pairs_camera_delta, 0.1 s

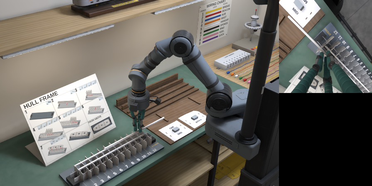R -6 168 1670, -1 84 53, 65 41 -64, 12. Base. Camera 1125, 1 -85 -53

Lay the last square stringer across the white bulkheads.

position x=-29 y=+23 z=-40 rotation rx=-0.5 ry=-0.2 rz=+0.4 grip=-12 | base forward=+0 left=+0 turn_left=+0.0
